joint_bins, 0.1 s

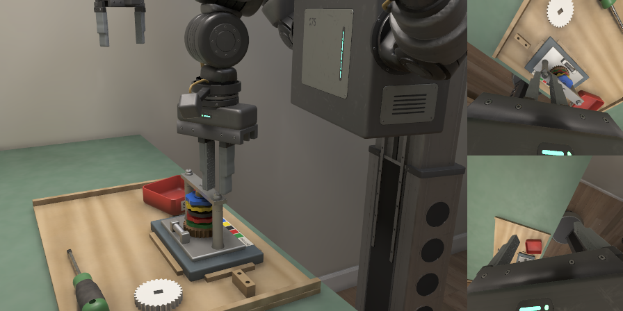R joints 144 19 -136 94 -64 48 -159, 530 -240 1169, 0 0 -100, -71 -70 0, 110. L joints 125 38 -124 127 -66 15 -146, 434 273 991, 0 1 -100, 64 -77 0, 20. Torso joints 707. Camera 589 906 1239, -26 -92 -30, -96 27 0

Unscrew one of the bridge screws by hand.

128 128 128 128 128 128 128 255 127 128 128 128 128 127 110 46 128
